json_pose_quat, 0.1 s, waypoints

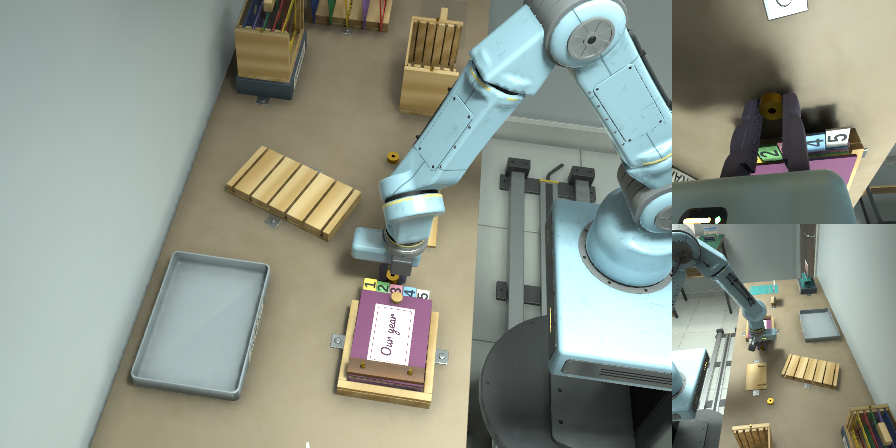R 446 138 821, 0 0 -100, -100 1 0, 20. Camera 474 866 1859, 7 -62 -78, -99 -14 3
{"arm": {"position": [0.446, 0.138, 0.821], "rotation": [0.001, 0.705, -0.710, 0.000], "gripper": 0.020}}

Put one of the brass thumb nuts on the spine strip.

{"arm": {"position": [0.446, 0.138, 0.856], "rotation": [-0.002, 0.702, -0.712, 0.001], "gripper": 0.000}}
